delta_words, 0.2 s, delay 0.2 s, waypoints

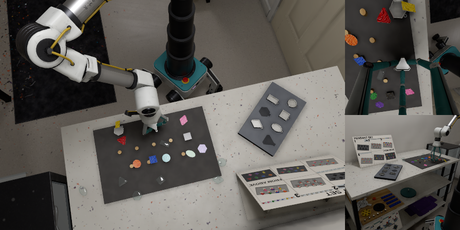R -91 1199 342, 0 100 0, 47 0 88, 28, tips 0 -20 199, 18 10 199, -18 11 199. Base. Camera 1242, -1 95 31, 100 1 0

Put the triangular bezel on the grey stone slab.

R right 105 up 15 near 14 ccw 5 tipleft 1 close 14t500510497i487492496m513492495 B500499500
